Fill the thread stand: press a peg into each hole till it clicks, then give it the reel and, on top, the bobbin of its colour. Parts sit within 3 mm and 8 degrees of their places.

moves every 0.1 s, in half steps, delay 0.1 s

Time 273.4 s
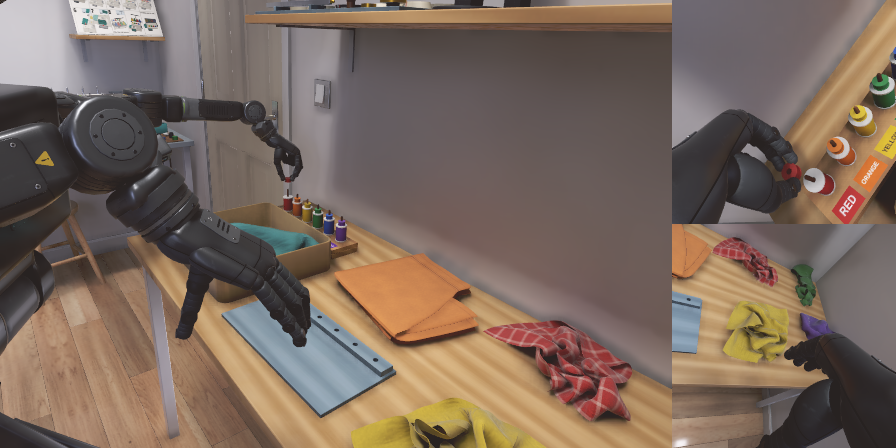C523 R480573352500600500599500514096t515488623i521606624m504606625r487607622l472604602e407537286 L465606596500600499403500476013t515467625i524440626m506439625r490458559l479459553e375549554

hold
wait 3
L499496497
L500496496
hold
hold
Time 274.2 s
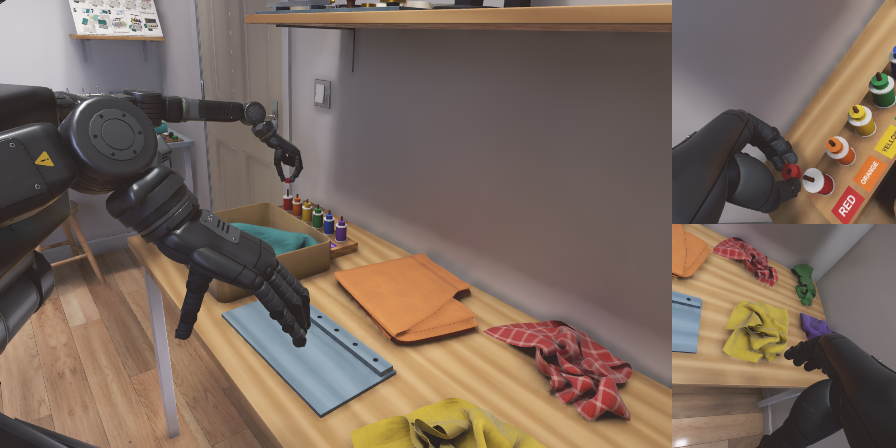C523 R480573351500600500599500514096t515488623i521606624m504606625r487607622l472604602e407537286 L466606596500600500403500476013t515467625i524440626m506439625r490458559l479459553e375549554

hold
L498510495
L498520495
L497524496
L498518499
L499516497
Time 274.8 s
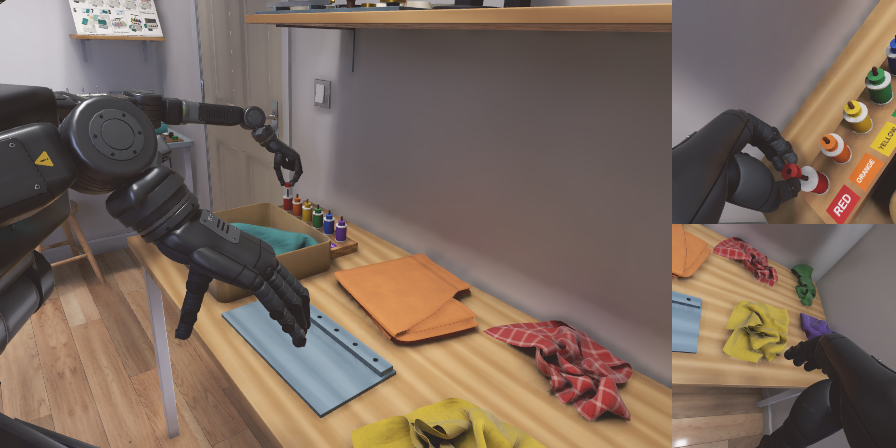C523 R480573351500600500599500514096t515488623i521606624m504606625r487607622l472604602e407537286 L465610596500600500403500476013t515467625i524440626m506439625r490458559l479459553e375550554

L499518497
L501526498
L500530500
L501526498
L498516499
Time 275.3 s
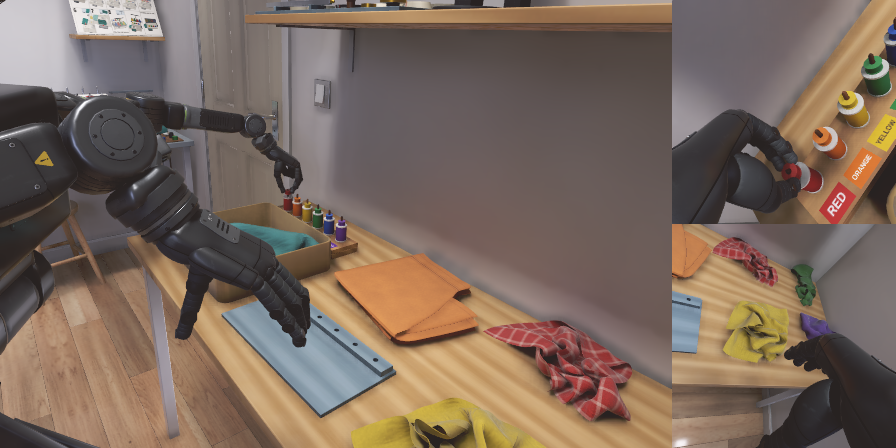C523 R480573352500600500599500514096t515488623i521606624m504606625r487607622l472604602e407537286 L465616596500600500403500476013t515467625i524440626m506439625r490458559l479459553e376552553

L499506497
hold
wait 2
Lt501496499i500502499m500502499
L500498500500498500500t500501500i500501500m500501500
L500498500500496500500i500499500m500499500
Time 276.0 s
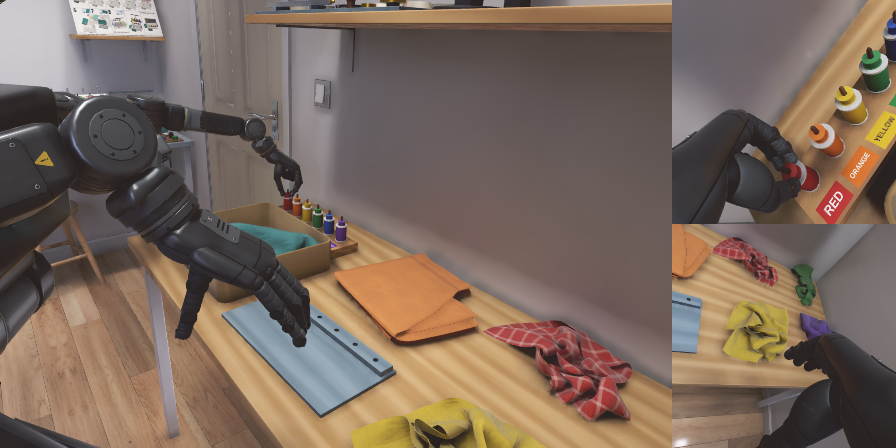C523 R480573351500600500599500514096t515488623i521606624m504606625r487607622l472604602e407537286 L465617596500600500403500475014t515468625i524440626m506439625r490458559l479459553e376552553

L501498498500496500500t500502500i500498500m500498500
L499498497500496500500t500502500i500497500m500497500
L498496499500496500500t500503500i500497500m500497500
L500492500t500507500i500492500m500492500r500500502l500500502
L500484500t500511500i500488500m500488500r500502503l500500503
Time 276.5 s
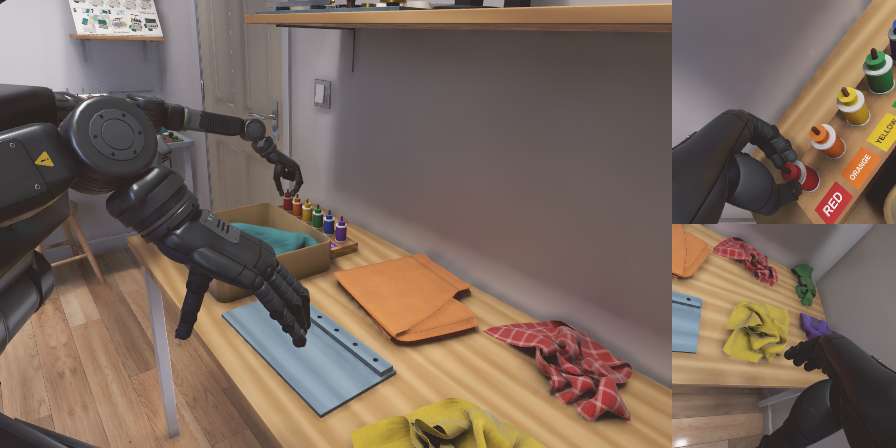C523 R480573351500600500599500514096t515488623i521606624m504606625r487607622l472604602e407537286 L465617596500600500404500472023t515472625i524435626m506435626r490458559l479459554e376552553

L501466498t500515500i500484500m500484500r500503504
L502446501t500515500i500485500m500485500r500502503
L509426505500496500500t500510499l500500502
L515412510500492500500r500500502e512474500
L520414513500490500500
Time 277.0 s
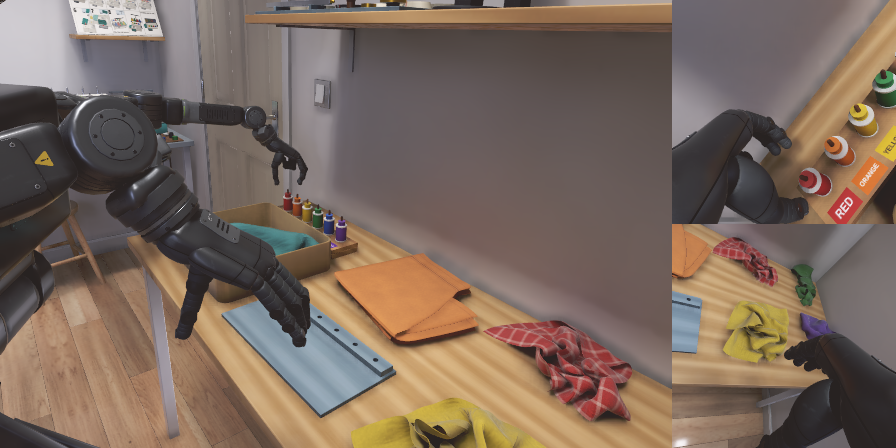C523 R479573351500600500599500514096t515488623i521606624m504606625r487607622l472604602e407537286 L467604597500600499405500470059t515490624i524416626m506416626r490461564l478459557e376549554

L518424512500492500500r500499502l500502502
L515446510
L512462507
L505480503
hold
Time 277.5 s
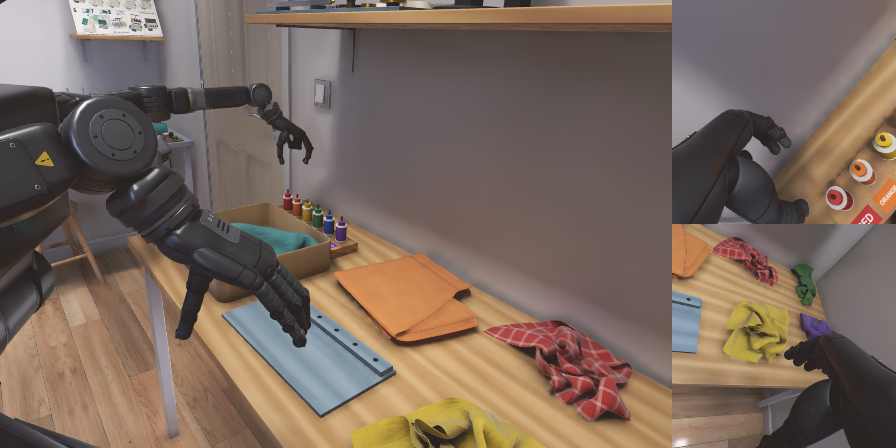C523 R480573351500600500599500514096t515488623i521606624m504606625r487607622l472604602e407537286 L470592599500600499406500467060t515490624i524416626m506415626r491460566l478461559e381545553

hold
hold
hold
hold
hold
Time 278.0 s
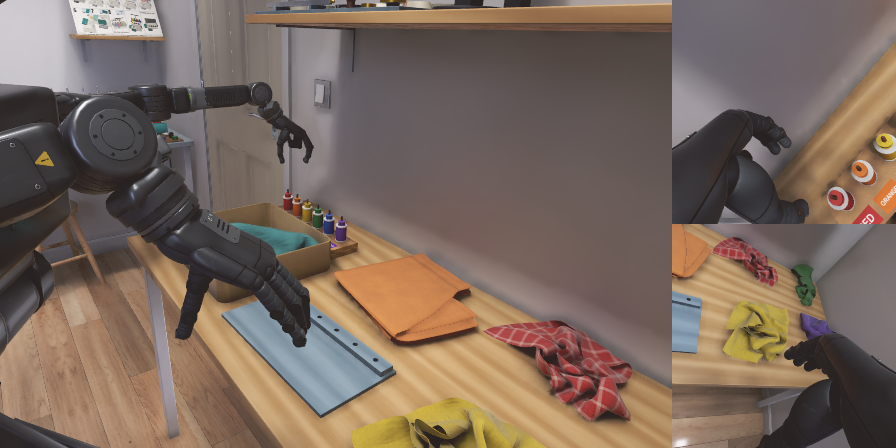C523 R480573351500600500599500514096t515488623i521606624m504606625r487607622l472604602e407537286 L470592599500600499406500467060t515490624i524416626m506415626r491460566l478461559e381545553

hold
hold
hold
hold
hold
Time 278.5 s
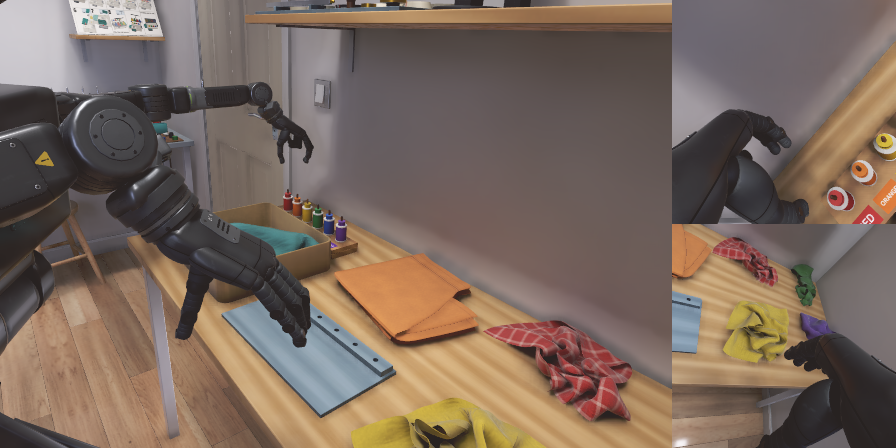C523 R480573351500600500599500514096t515488623i521606624m504606625r487607622l472604602e407537286 L470592599500600499406500467060t515490624i524416626m506415626r491460566l478461559e381545553

done
